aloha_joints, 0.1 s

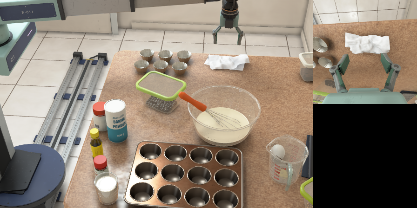R joints -7 93 250 250 0 -93 97, 1001 118 1008, 0 0 -100, 100 -1 0, 84. Torso joints 690. Base. Camera 933 -1505 1988, -11 77 -63, 99 12 -3
[-0.123, 1.629, 0.250, 0.250, 0.003, -1.629, 1.700, 0.88, 0.690, 0.000, 0.000, 0.000]

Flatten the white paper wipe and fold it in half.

[-0.118, 1.628, 0.249, 0.249, 0.011, -1.613, 1.652, 0.83, 0.690, 0.000, 0.000, 0.000]
